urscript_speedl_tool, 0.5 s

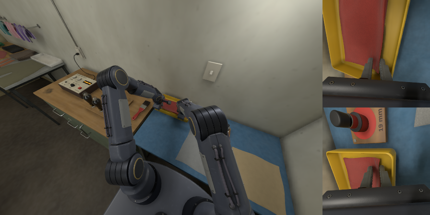R 173 675 504, 18 92 35, -43 39 -81, 16. L 1 674 594, 18 92 35, -42 39 -82, 16. Base. Camera 1538, 0 76 65, 100 0 0

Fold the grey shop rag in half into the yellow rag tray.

speedl(in_tool([0.001, -0.004, -0.048, -0.05, 0.00, 0.00]), a=5) # right
rq_move(218) # right
speedl(in_tool([-0.001, -0.004, -0.049, -0.04, 0.00, 0.00]), a=5) # left
rq_move(218) # left
set_base([0.000, 0.000, 0.000])
